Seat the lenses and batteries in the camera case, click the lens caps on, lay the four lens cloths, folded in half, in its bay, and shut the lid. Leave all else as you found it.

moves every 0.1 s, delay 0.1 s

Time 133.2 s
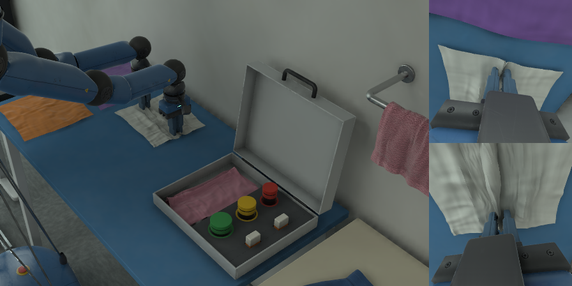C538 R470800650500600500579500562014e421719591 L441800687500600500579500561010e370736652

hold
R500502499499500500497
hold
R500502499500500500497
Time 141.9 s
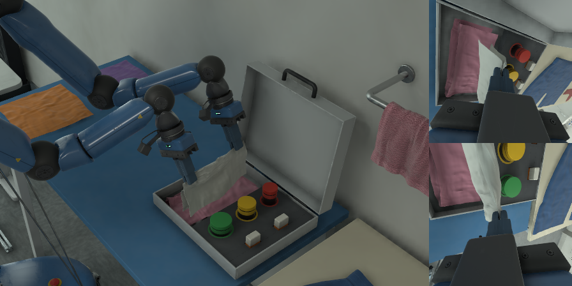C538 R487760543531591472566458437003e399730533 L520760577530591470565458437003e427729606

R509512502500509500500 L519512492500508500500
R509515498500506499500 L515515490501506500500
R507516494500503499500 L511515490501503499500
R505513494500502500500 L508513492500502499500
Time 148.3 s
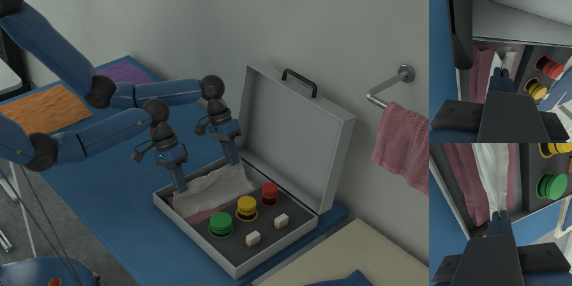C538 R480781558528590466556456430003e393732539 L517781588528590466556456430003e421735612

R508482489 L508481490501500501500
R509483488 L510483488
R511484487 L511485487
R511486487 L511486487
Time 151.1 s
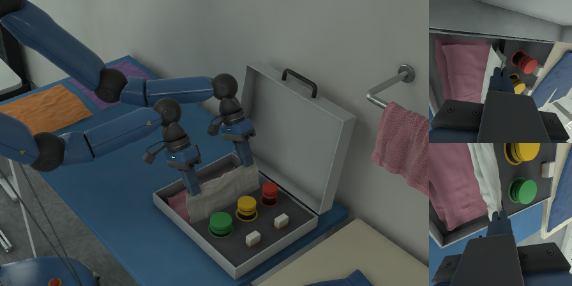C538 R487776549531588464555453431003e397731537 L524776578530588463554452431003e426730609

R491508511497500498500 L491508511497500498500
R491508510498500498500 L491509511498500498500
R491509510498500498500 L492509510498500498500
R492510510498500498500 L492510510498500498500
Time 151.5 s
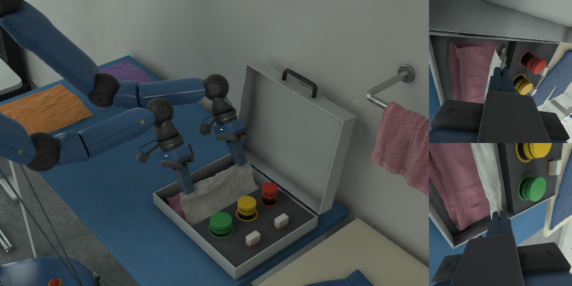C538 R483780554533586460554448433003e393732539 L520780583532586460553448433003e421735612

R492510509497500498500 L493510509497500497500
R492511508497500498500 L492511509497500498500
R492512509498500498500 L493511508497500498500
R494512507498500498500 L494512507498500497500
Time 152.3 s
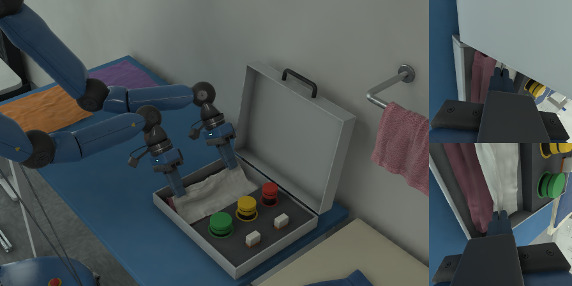C538 R478790561538580453550440438003e390733543 L515790590538580453550440437003e412742616

R497505503 L498505503499500499500
hold
L499500500
hold
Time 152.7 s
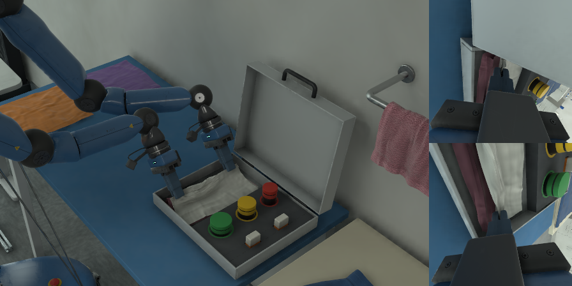C538 R477792562539579453550439438003e389733544 L514792591539579452549438438003e411742617

hold
R500500500500500500515 L500500500500500500515
hold
L500499500
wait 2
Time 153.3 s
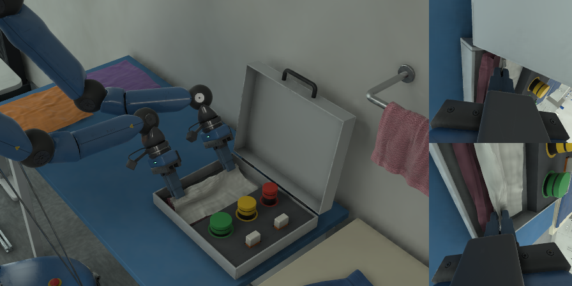C538 R477792562539579453550439438018e389733544 L514792591539579452549439438014e411742617

hold
hold
hold
R498496501 L498497502
R496493503 L497493504
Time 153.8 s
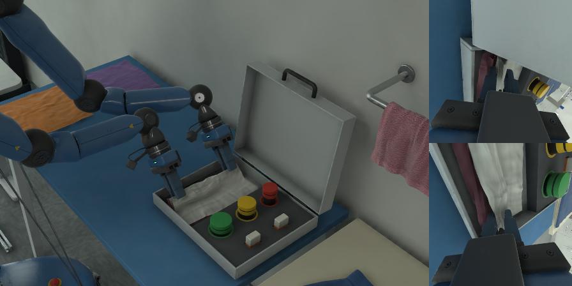C538 R477791562539579453550439438018e389733544 L514791592539579452549438438018e411742617

R494490506 L495490506
R493487508 L493488507
R492485508 L491484508
R491483508501500501500 L491482509501500501500
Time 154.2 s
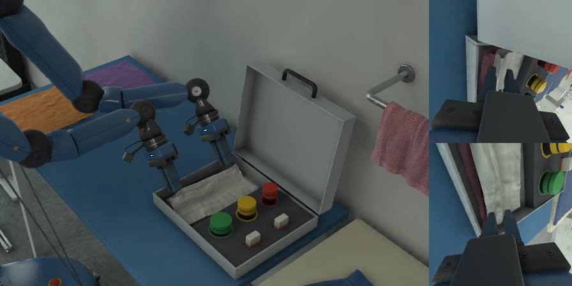C538 R474786565539579453550439438018e387734545 L511786595539579452549438438018e408744618

R491482507503500503500 L490482508503499503500
R491482505504499504500 L491483506504499504500
R492484504504499504500 L491484504505499504500
R493485503505499504500 L492484504505499504500
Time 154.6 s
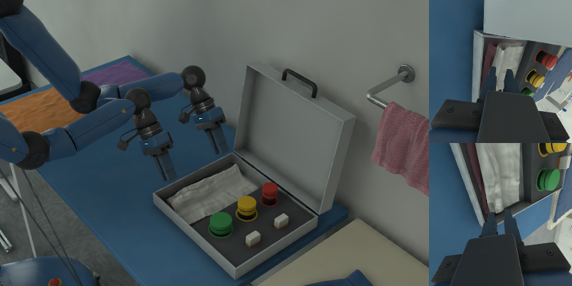C538 R470778568536583458553445436018e386736544 L507778598536583458553445436018e407744618

R493485502505499504500 L492485504505499505500
R493486502505499505500 L492485503505500505500
R493487502504500504500 L492487503505500504500
R494489501504500503500 L494490503504499503500
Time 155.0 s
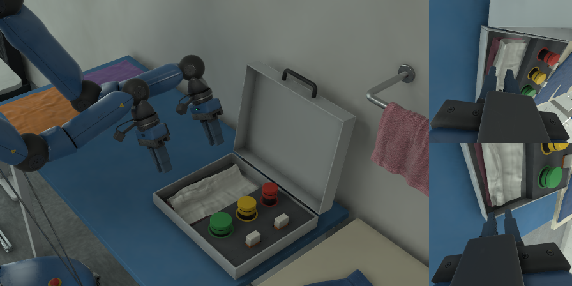C538 R467772569531588465557453432018e386736543 L503772600530589465557453432018e409743617

R496492501503499503500 L495492501503499503500
R498494501502500502500 L497494501502500502500
L498497500
R499499500
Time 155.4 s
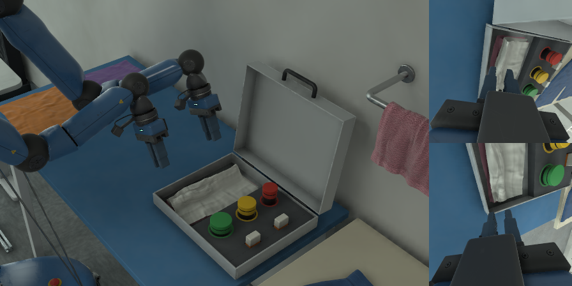C538 R466769569528591468559458431018e386736543 L502769600528590468558457431018e410743616

L500500500
hold
L500499500
B499501505
B499503513
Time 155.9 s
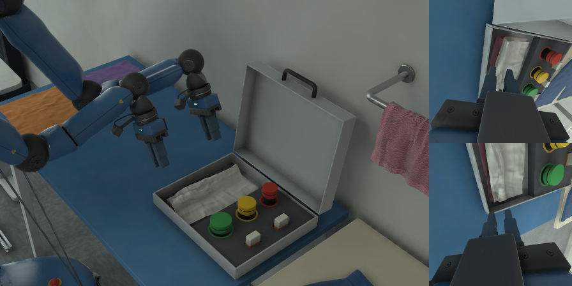C538 R465769570528591469559458431018e386736543 L501769601528590468559457431018e410743617

B498506523
B497508532
B495510540
B494512548
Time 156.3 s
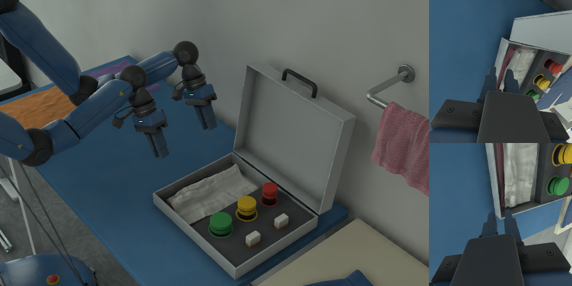C538 R464769586531591471565458437018e388736552 L497769620531590471565457437018e404743628

B494514555
B493515561
B492516566
B491518571
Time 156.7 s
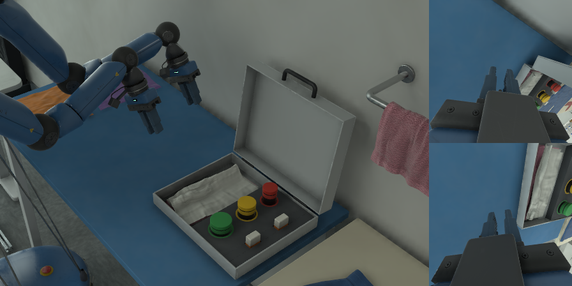C538 R456769617536591478576458450018e387736569 L482769657536590477576457450018e389743647

B491519575
B491519577
B491519579
B491519579
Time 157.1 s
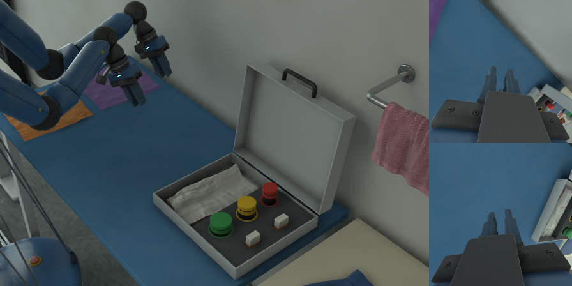C538 R438769655540591487585458470018e382736591 L453769699541590486585457470018e366743667

B491518578
B491518576
B491518573
B492517568
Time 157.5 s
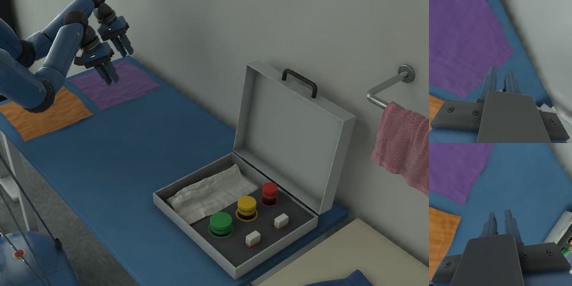C538 R411769686542591497590458491018e373736611 L416769733543590496590457491018e339743681

B493515563
B494514557
B494513551
B495511543
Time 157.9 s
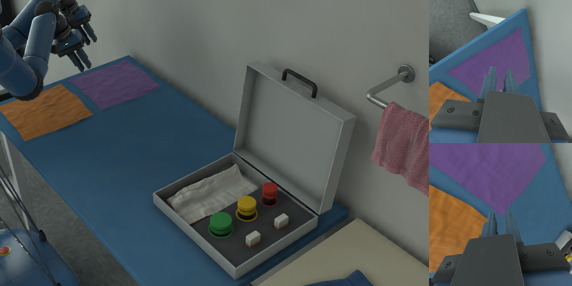C538 R387769705542590504590457507018e362736625 L383769752543590504590457507018e316743687

B496508534
B498506525
B499504517
B499502508
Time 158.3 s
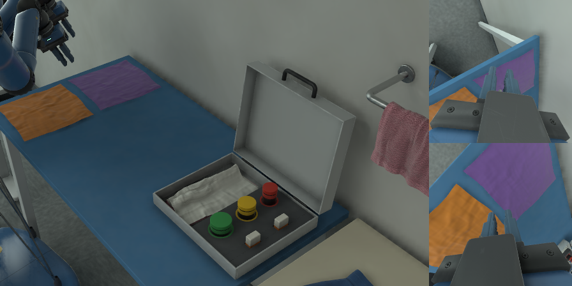C538 R374769712542590508589457515018e356736630 L366769759542590507589457515018e305743688

hold
hold
hold
hold
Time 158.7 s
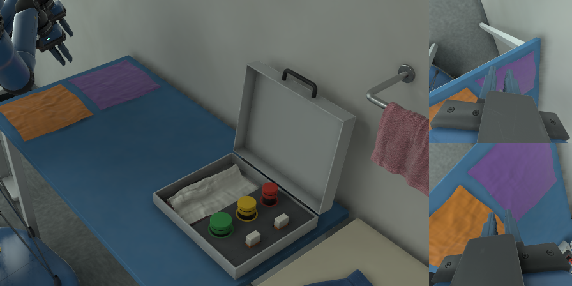C538 R374769712542591508589458515018e356736630 L366769759542590507589457515018e305743688

hold
R504502499500499501540 L502502499500499501540
R510504498500497502540 L505504498500497502540
R515506498499496503540 L509506496499496504540
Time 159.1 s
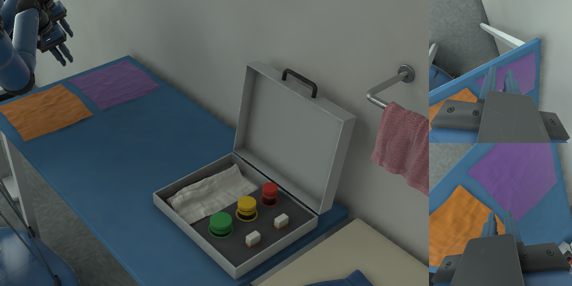C538 R376770712540591509589459517018e358737629 L367770758541591508589458517025e306743688

R519507498499495505540 L511507495499495505535
R524509497498494506540 L513509495499494505500
R527511497498493506533 L515512494498493506500
R528512497498492506500 L516512493498492507500
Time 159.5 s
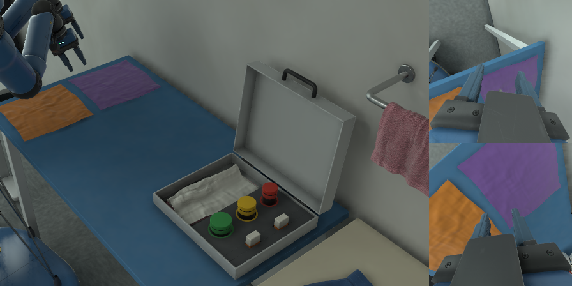C538 R386774710532594510591467526056e364738627 L373775756532594509591467526060e310742687

R528512496498492506500 L517512492498492507500
R528512497498493506500 L517512492497493506500
R528512497497493506500 L516512492497492506500
R528511498497492506500 L516511493497492506500
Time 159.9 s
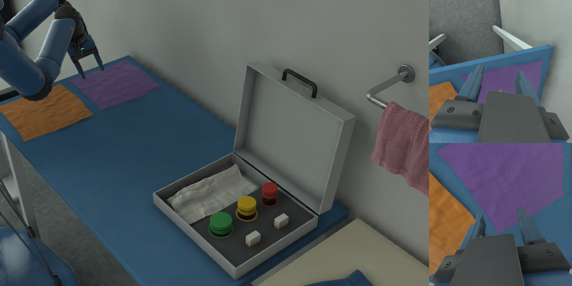C538 R399780709521597509590477538060e371738627 L380780752521597509590477538060e317739688

R528512498497492506500 L516512493497493506500
R528512498497492506500 L517512492497493506500
R528512498497493506500 L517512491497492506500
R528512498496493506500 L517511492497492506500
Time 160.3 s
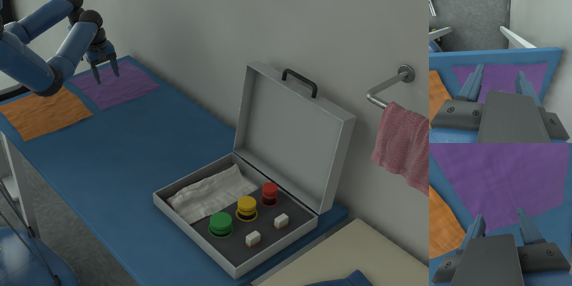C538 R411786708510599506586488549060e380735629 L387786749510599506586488549060e325734689

R528512498496492506500 L517512492496492506500
R527513498497492505500 L517513492496493505500
R524515498497493504500 L515515492497493504500
R516519499497496503500 L510519494498495503500
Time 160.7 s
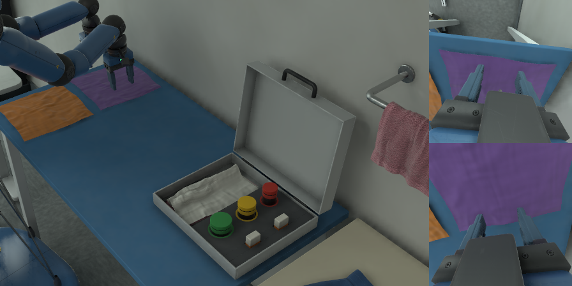C538 R423792707501600501580498560060e389728634 L395792745502600501580498560060e334725692

R508521500 L505521497
R502518500500499500500 L501518500499500500500
R500513500 L500513500
R499507500 L499507500
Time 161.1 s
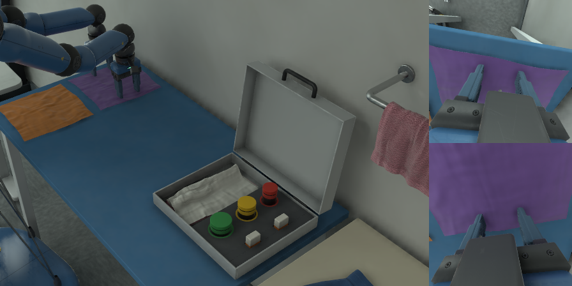C538 R425800707500600500579500561060e391723637 L396800745500600500579500561060e337720695

hold
hold
hold
R499502500500500500497 L500502499500500500497
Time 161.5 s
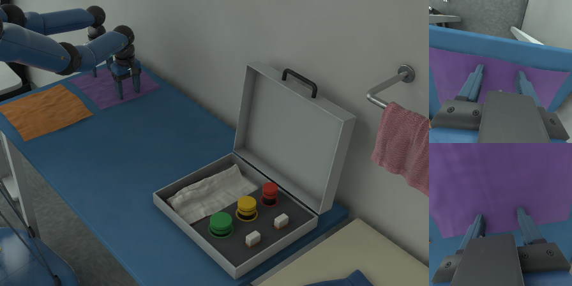C538 R425800707500600500579500561060e391723637 L396800745500600500579500561060e338720695

hold
hold
R500502500500501500496 L500502500500500500496
R500502500 L500502500
R500502500500500500497 L500502500500500500497
